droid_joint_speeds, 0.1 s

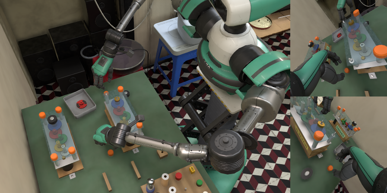R joints 78 82 -88 119 70 -40 15, 464 -269 85, 0 0 -100, 88 47 0, 33, tips 15 23 124, 24 71 125, 6 71 125, -10 40 66, -22 39 59. L joints 96 34 -104 83 111 -43 -32, 552 41 91, -2 1 -100, -33 94 1, 34, tips 15 -23 124, 24 -71 125, 6 -72 125, -10 -40 66, -22 -39 59. Torso joints 245. Base. Camera 664 627 1085, -26 -58 -77, -91 41 0

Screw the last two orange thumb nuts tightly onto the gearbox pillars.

[-0.15, -0.17, -0.07, -0.43, 0.88, 0.24, -1.47, 0.66, 0.000, 0.000, 0.000, 0.000, 0.000, 0.000, 0.000, 0.000, 0.000, 0.000, 0.000, 0.000, 0.000, 0.000, 0.000, -0.21, -0.08, -0.04, -0.19, 0.02, 0.15, -0.19, 0.64, 0.000, 0.000, 0.000, 0.000, 0.000, 0.000, 0.000, 0.000, 0.000, 0.000, 0.000, 0.000, 0.000, 0.000, 0.000, 0.000, 0.000, 0.000, 0.00]
